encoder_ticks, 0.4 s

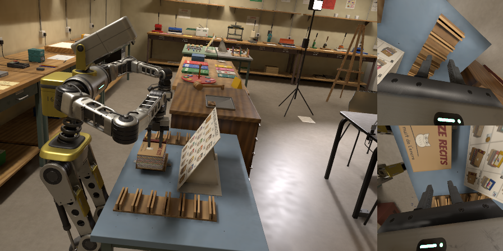R joints 81 35 -79 116 -95 100 162, 375 -104 167, 1 -2 -100, 99 13 1, 37. L joints 99 79 -98 119 -88 90 60, 360 345 173, 0 0 -100, -36 93 0, 40. Torso joints 437. Base. Camera 507 -1380 742, 0 94 -35, 99 3 10
2969,2446,1151,3366,967,3180,3894,37,3178,2951,932,3397,1047,3073,2734,40,437,0,0,2048

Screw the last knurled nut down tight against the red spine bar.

2946,2660,1193,3453,997,3167,3855,37,3178,2950,932,3396,1047,3073,2733,40,437,0,0,2048
